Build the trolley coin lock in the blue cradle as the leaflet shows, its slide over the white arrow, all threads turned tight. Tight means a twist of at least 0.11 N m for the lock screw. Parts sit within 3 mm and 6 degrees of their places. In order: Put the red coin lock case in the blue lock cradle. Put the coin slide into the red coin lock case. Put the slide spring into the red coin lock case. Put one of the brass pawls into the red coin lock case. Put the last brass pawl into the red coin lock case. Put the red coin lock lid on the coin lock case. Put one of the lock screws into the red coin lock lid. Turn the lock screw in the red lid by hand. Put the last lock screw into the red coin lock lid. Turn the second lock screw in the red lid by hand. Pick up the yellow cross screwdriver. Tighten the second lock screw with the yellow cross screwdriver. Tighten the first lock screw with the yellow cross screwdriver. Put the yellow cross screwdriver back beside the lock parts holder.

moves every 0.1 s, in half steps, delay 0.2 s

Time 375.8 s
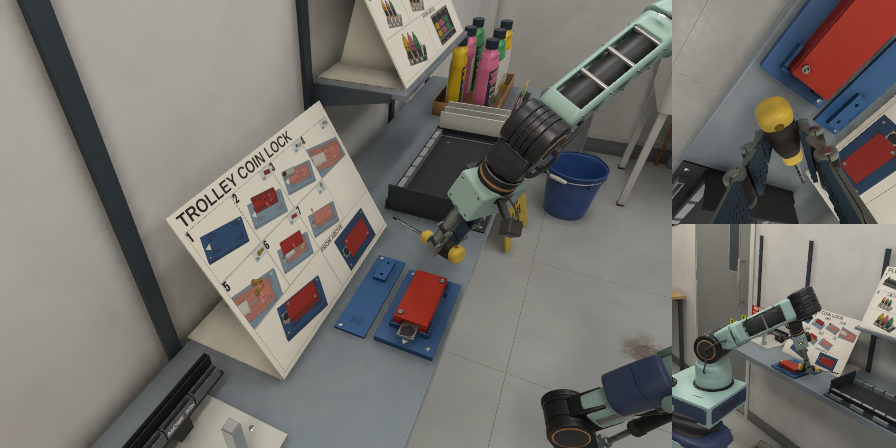C538 R543635407472593523412485455032e639544426

R476458466466514505500
R481458466465514503500
R491460471465514503500
R500460475466514500500
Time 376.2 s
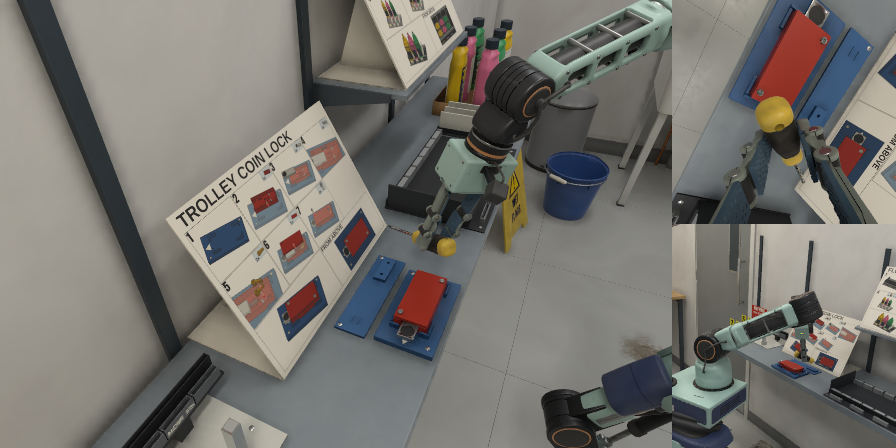C538 R537626399471596501408473471032e640548428

R506458479466514500500e520532517
R505458484464514499500
R506460487465514496500
R507460489465514496500
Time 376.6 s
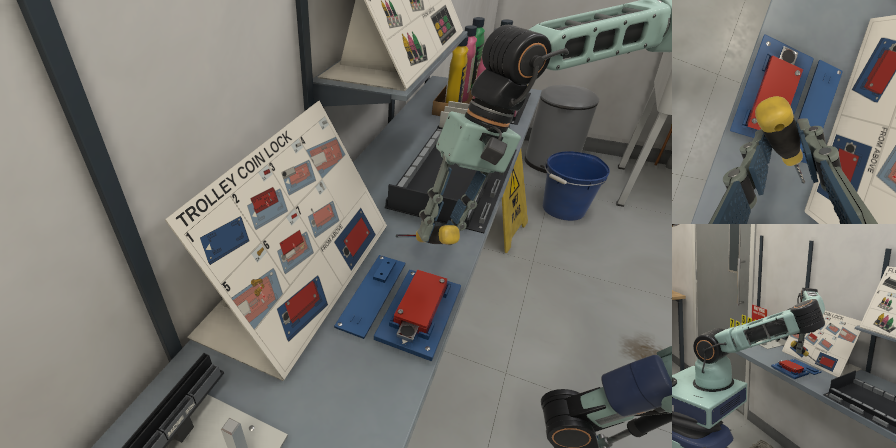C538 R538617394470593479406468490032e644554431

R508460491465512496500
R507462496467512496500
R508466498466512492500
R506466498464512493500
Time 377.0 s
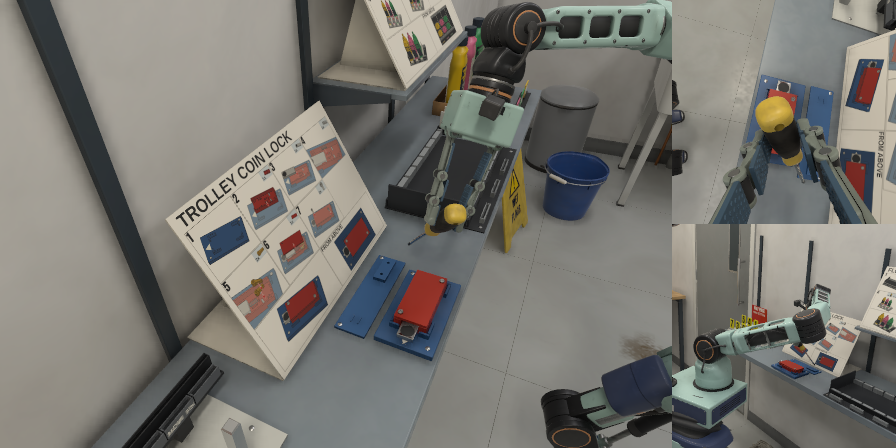C538 R540608392470586458405470507032e647560434

R506470500466512492500
R507474502466510492500
R505478503465510490500
R506484504465508490500
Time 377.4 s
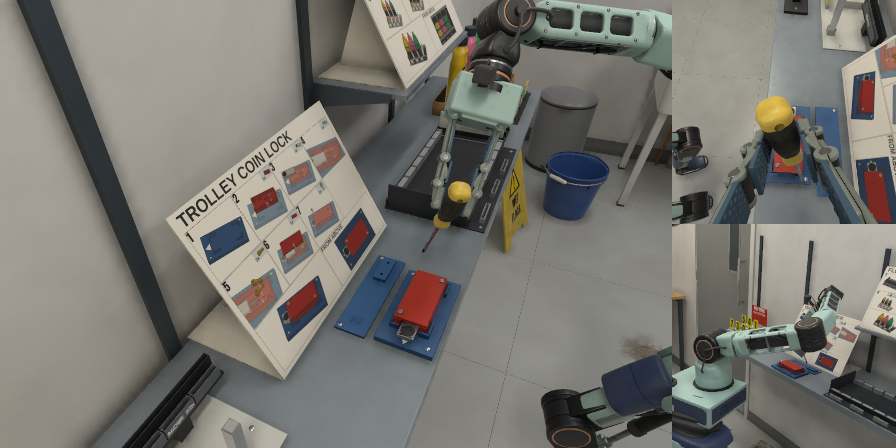C538 R541601392471574439405481523032e648567436

R506490504467508489500e493550511
R506498504471506488500e495560510
R501508508476504491500
R497514509484504495500
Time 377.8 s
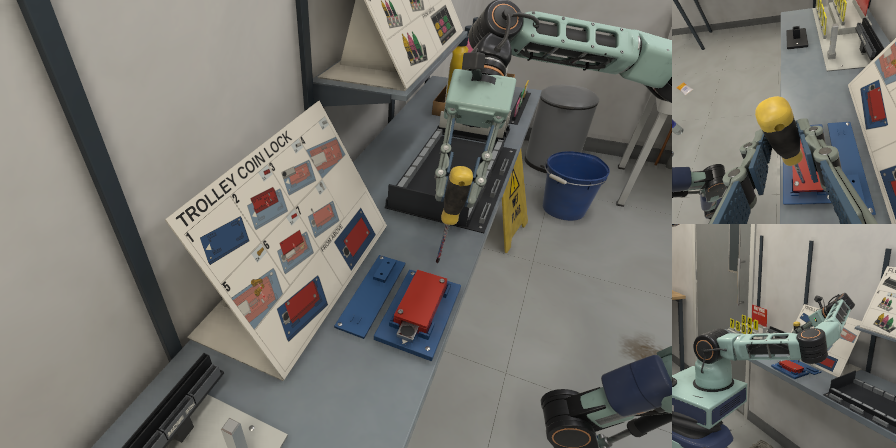C538 R542599394472559424405495531032e647577438

R498510507
R501504502
hold
R500500500
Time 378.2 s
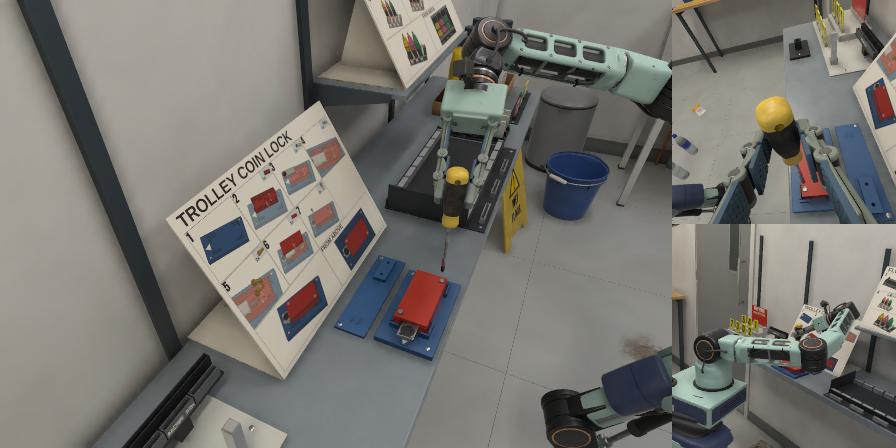C538 R542601395472554421406500533032e647582439

R500502500500498500500
R501510502499496498500
R501520504499494498500
R501522502500494500500
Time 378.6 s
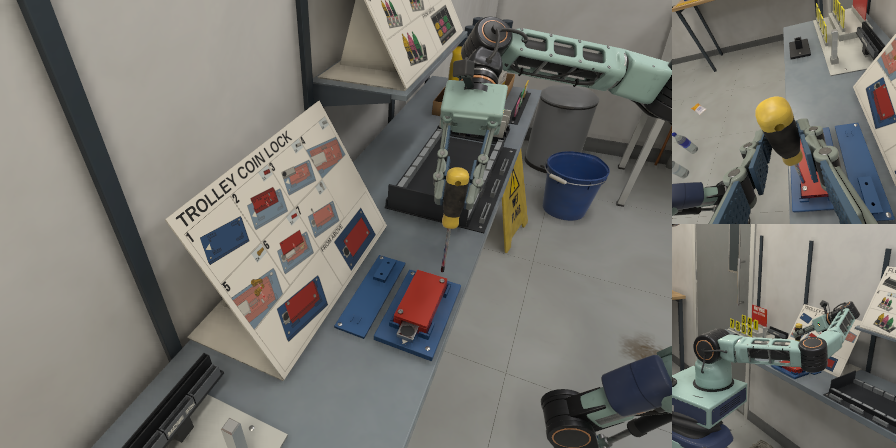C538 R542602395474554420405501532032e646582439

R502520499
R500516500
R500514500
R500508500
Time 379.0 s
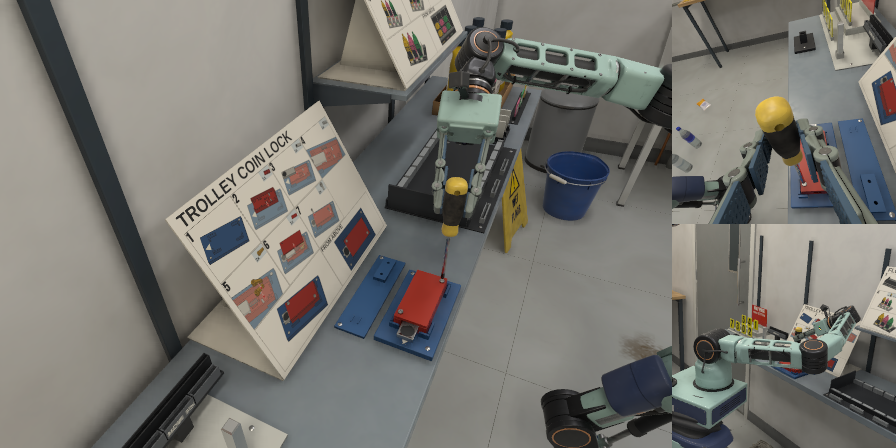C538 R542606395476554420404501529032e645585439

R500504500500502500500
R502504499500514500500
R502504499500526500500
R504504499500530500500
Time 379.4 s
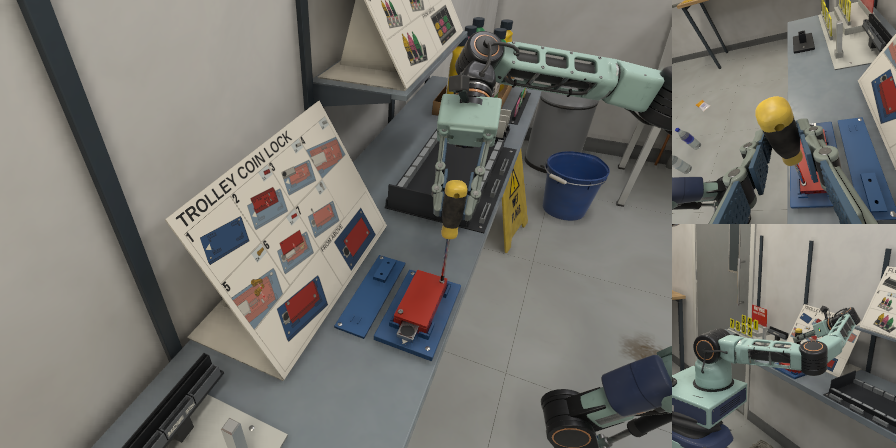C538 R542607395472554421406501533032e648585439

R502504499499530498500
R502504499499530498500
R504504499501532497500
R504504499501534497500
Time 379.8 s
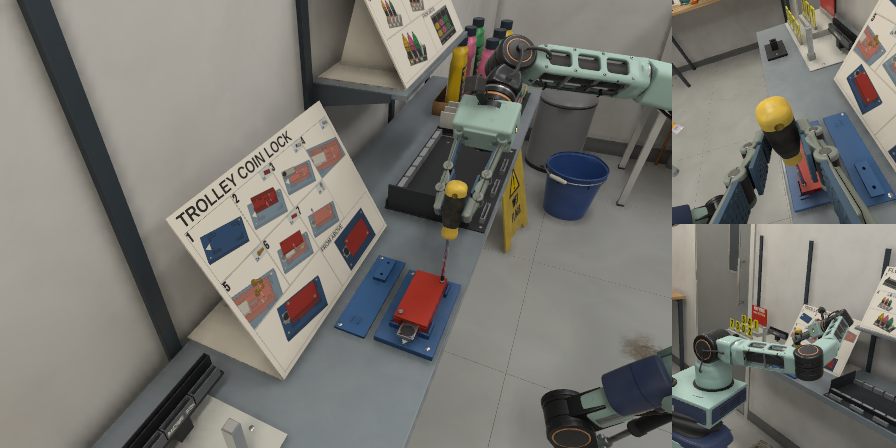C538 R543607395455553428415500553032e661584438

R504504501499532498500
R503504501499532498500
R502504499501532497500
R504504499501534497500
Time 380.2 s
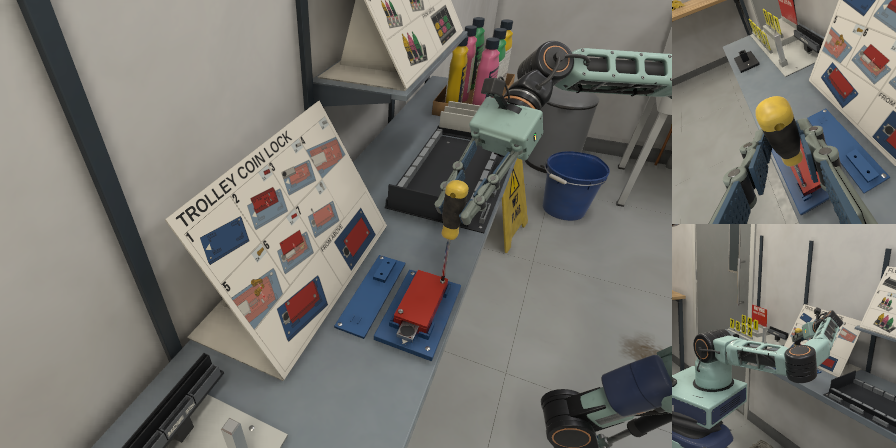C538 R544607394439553441430501572032e674580435

R502504499501532497500
R502504499501520497500
R501504502501506496500
R499504504501494496500
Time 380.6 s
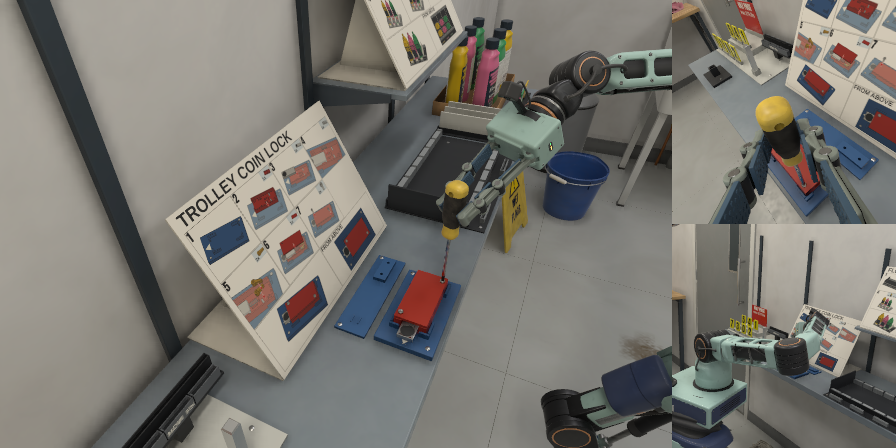C538 R544607394429553454446500584032e682571431

R501504502501488497500
R501498502
R500490500
R500480500
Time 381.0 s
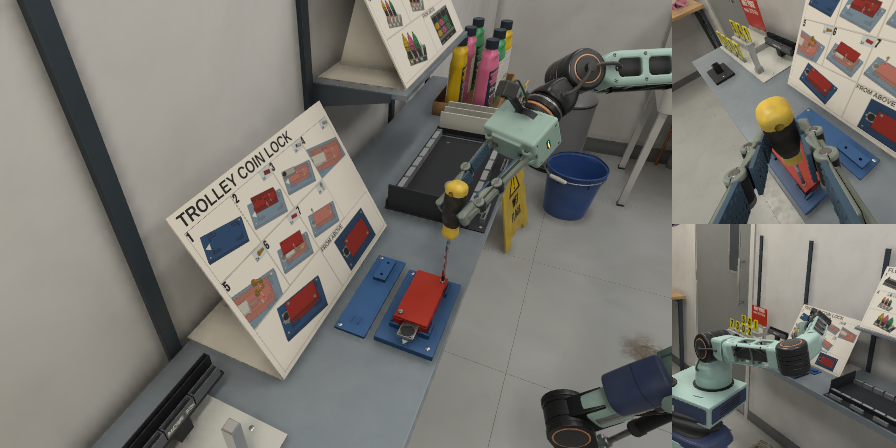C538 R544607394432554450441501581032e680574433

R499476498
R497476499500498500500
R497478497
R497486499
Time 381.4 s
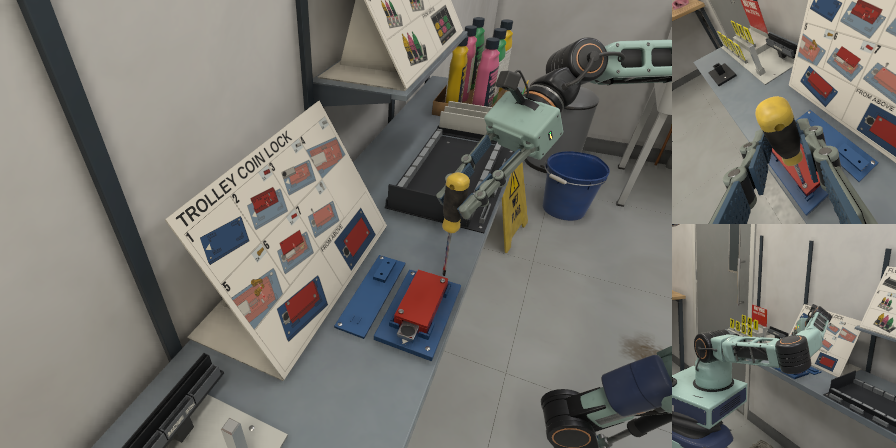C538 R544602394433555450441501581032e679571432

hold
hold
hold
R495490497500494500500
R487480494501488497500
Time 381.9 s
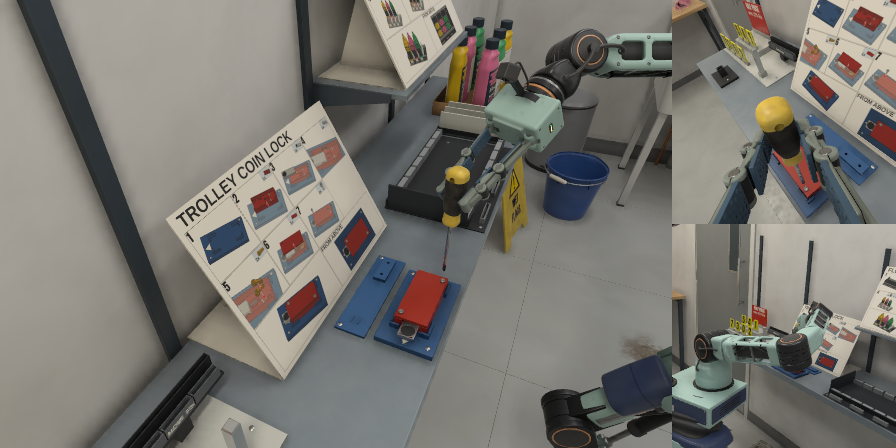C538 R543600394433555450441501581032e678570432

R474478485503482497500
R461478477505476496500
R451480472505470496500
R447484466503468497500
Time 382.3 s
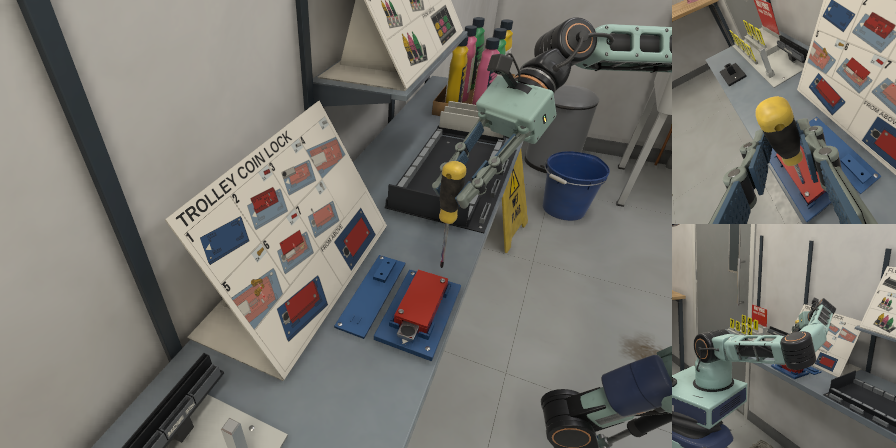C538 R539596391439557444432501574032e666570435

R449490466502468499500
R455492464500468500500
R461500462498468501500
R469512462497468503500
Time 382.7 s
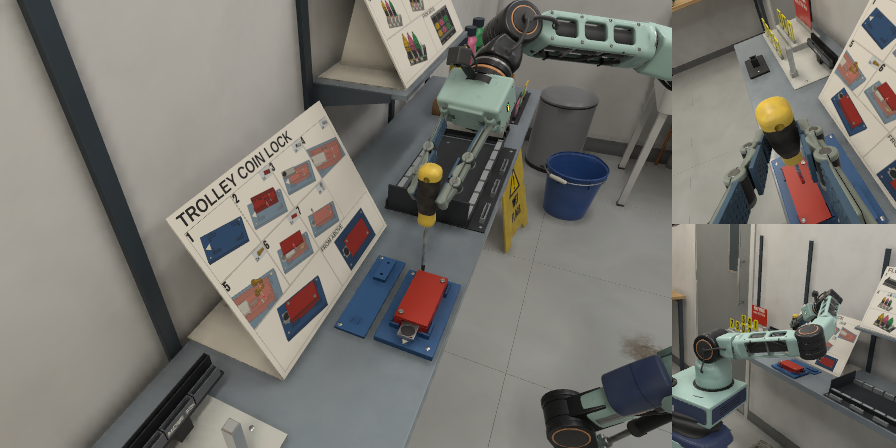C538 R528593384456559432416501555032e642571437

R478524469495472504500
R484530478494476502500
R491526490494482502500
R497520499497488503500
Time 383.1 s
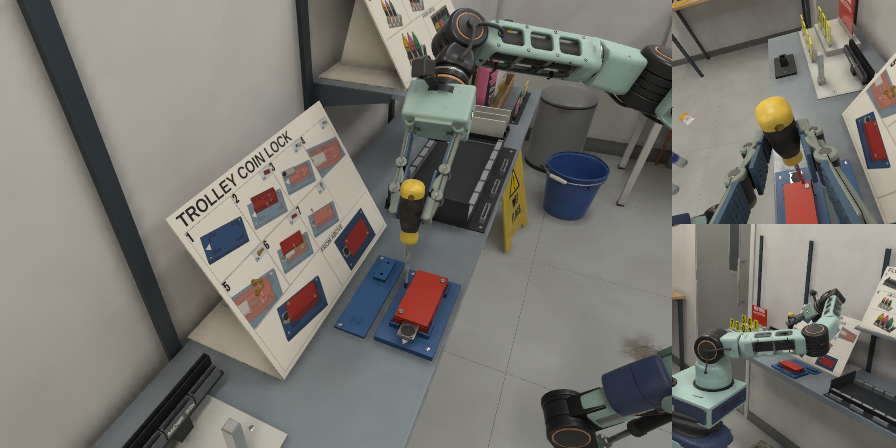C538 R522596377473556422406501534032e626578435

R501512502
R500504500500498500500
hold
hold
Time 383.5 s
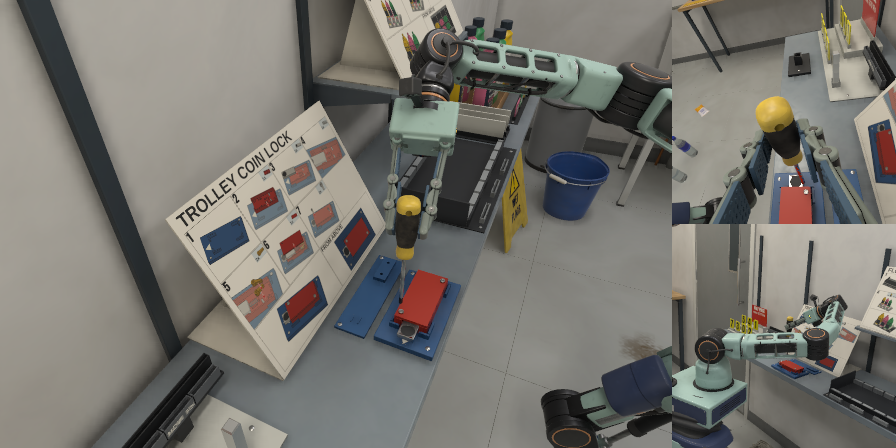C538 R521600377478554419403500526032e623581434

R501504504500496500500
R504510505500492500500
R504518507502490499500
R504522505503490501500
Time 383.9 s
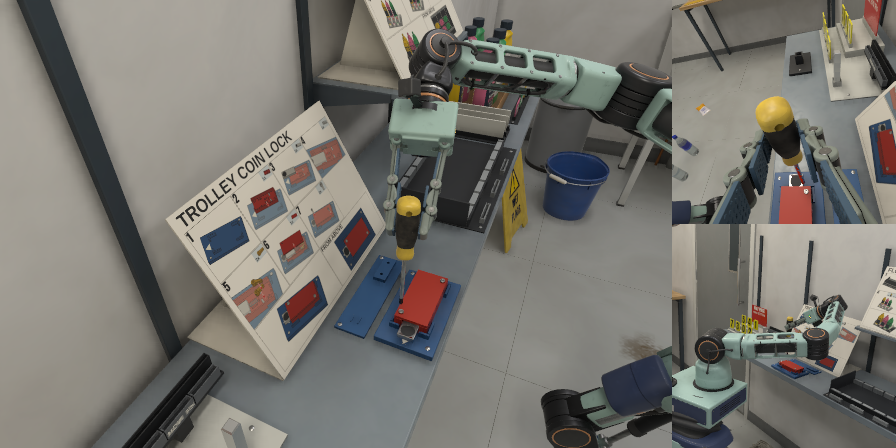C538 R522601377480554418403500524032e621582434

R501518504
R500514500500498500500
R500512500
R500512500
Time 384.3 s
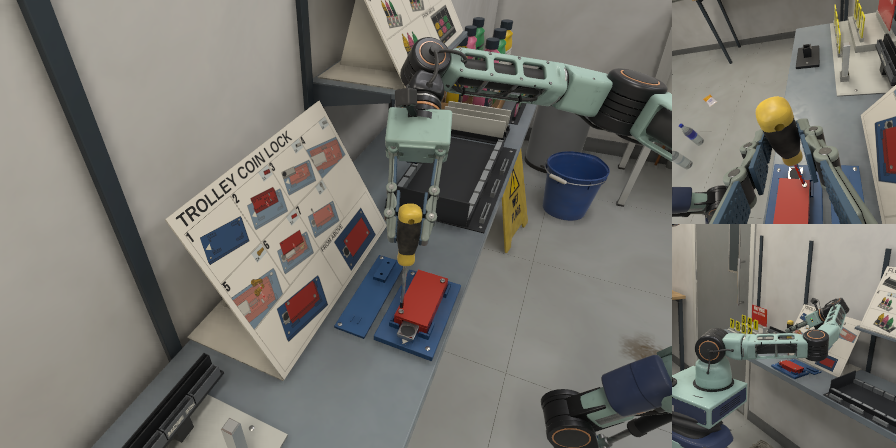C538 R522605378485555418402500518032e620584434

R500508500
R501504502500502500500
R501504502500514500500
R502504499500526500500
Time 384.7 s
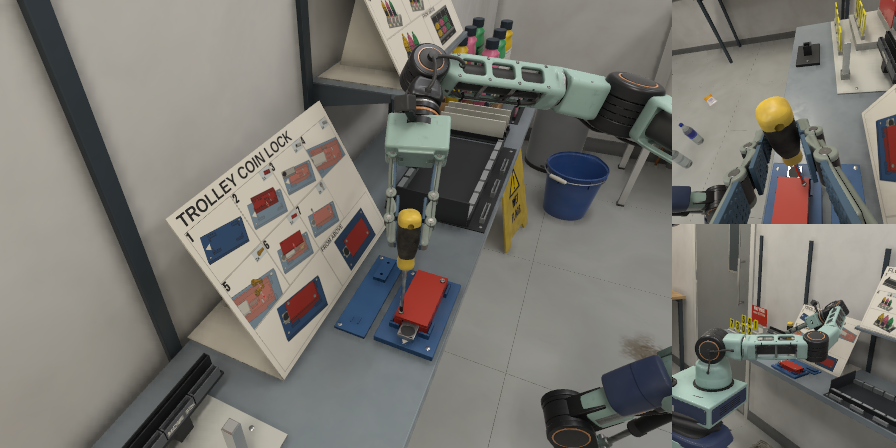C538 R522607378484555418402500518032e620585434

R504504501500530500500
R503504501500532500500
R502504499499532498500
R502504499501532497500e557472507
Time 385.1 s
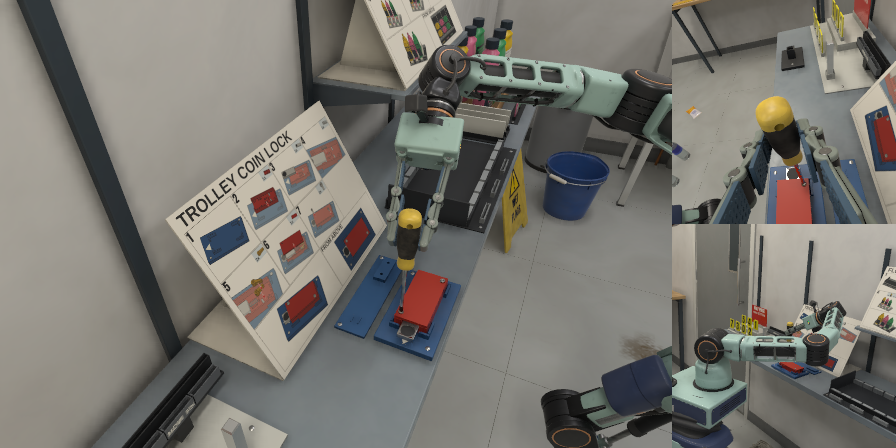C538 R523607378469554422407499536032e633584437

R504504499501532497500
R504504501501532497500
R503504501501532497500
R503504501501534497500
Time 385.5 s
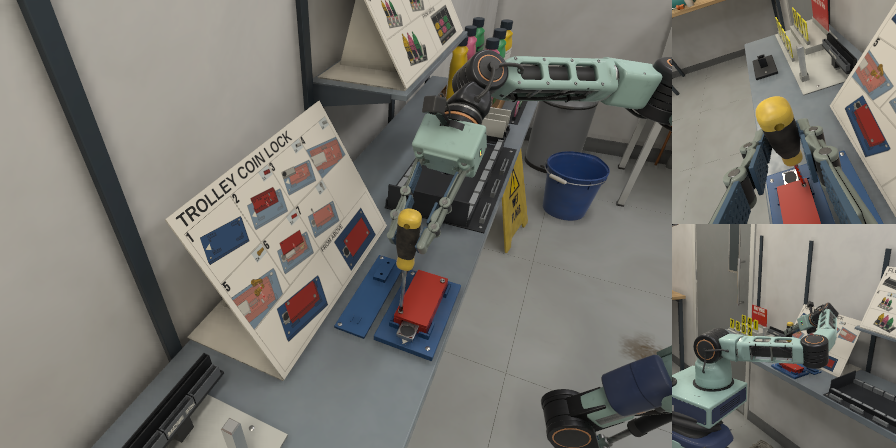C538 R523607377452554431418499557032e645579438

R502504499499534498500
R502504499499530498500
R502504499501520497500
R503504501501508496500
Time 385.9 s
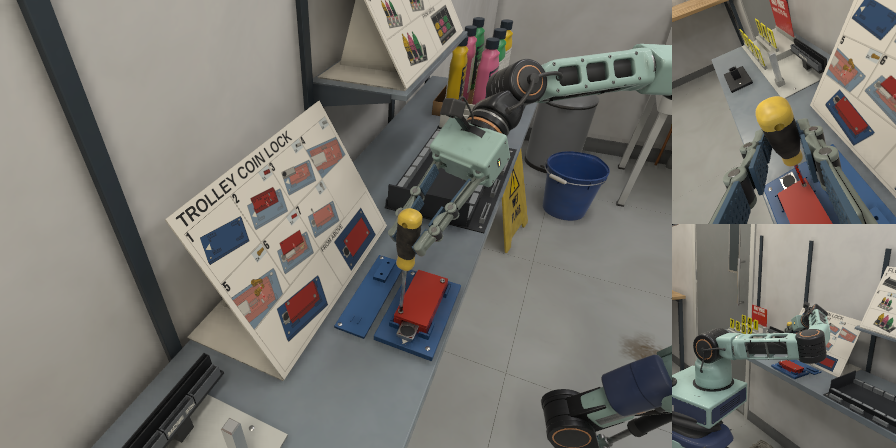C538 R524607377437553444433499574032e654569437

R501504502501494496500
R499502503501488497500
R500496500501490497500
R500490500
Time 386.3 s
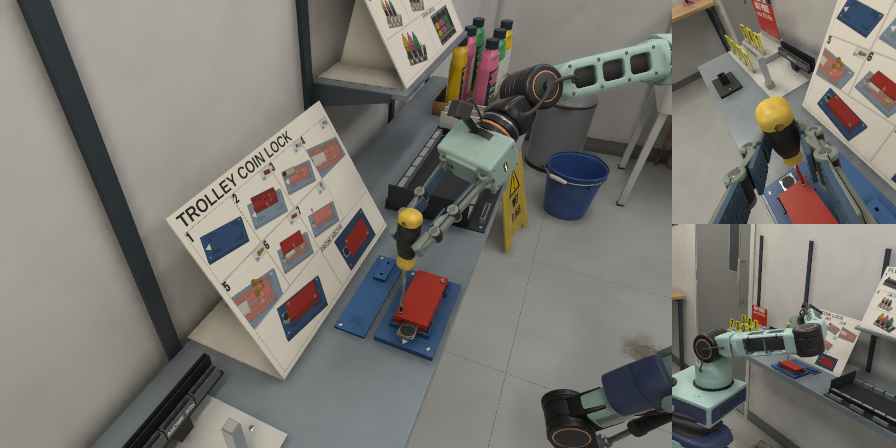C538 R524607377436554445434500576032e653569437

R500480500
R499474498
R497476499
R497480497
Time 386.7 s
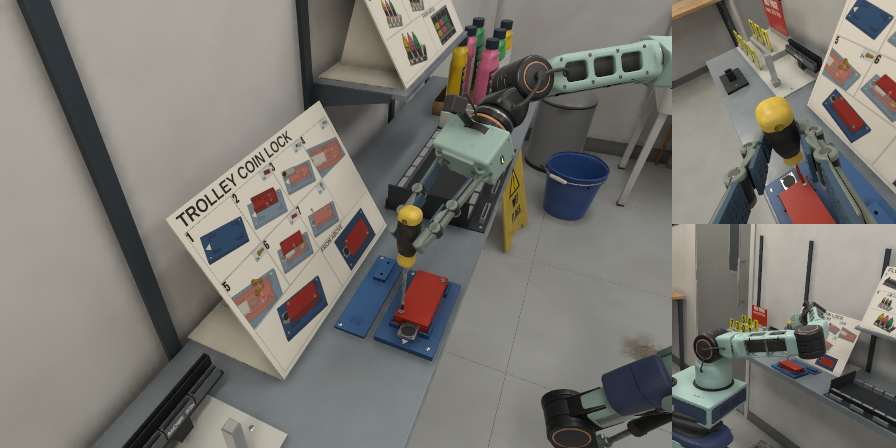C538 R524604377438555443432500574032e653568436

R497486499
hold
hold
hold
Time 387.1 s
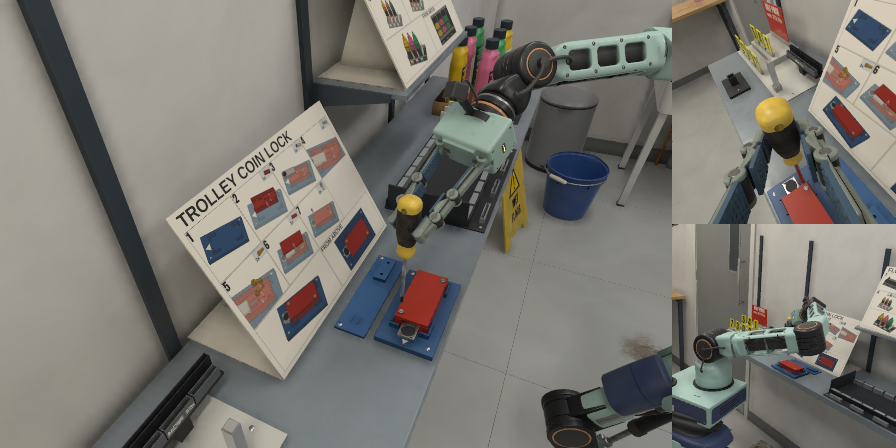C538 R523600376439555443432500574032e652567436

R502490493505498503500
R502482487514496504500
R503484491522494503500
R504494499528492503500
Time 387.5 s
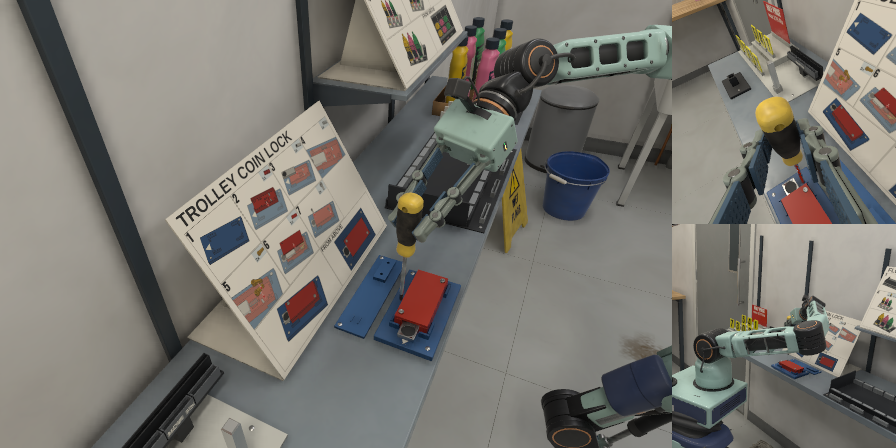C538 R523598375438557445431495572032e652564435

R506504504530490503500e494452481
R506512504532488502500
R506518504534488502500
R506520506534488502500
